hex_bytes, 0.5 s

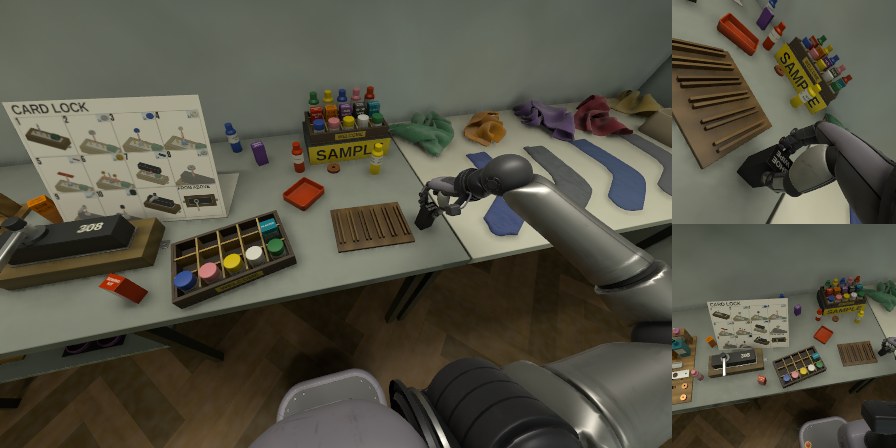R 235 427 387, 0 100 0, -39 0 92, 26, tips 13 19 105, 20 58 106, 6 58 106, -8 34 56. Base. Head -13 52. Camera 493, 0 78 62, 100 0 0

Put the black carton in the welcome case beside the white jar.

8447E670E80180576BE0180B87B7F67F47FE7F18037D17E98078067DB800800800800800
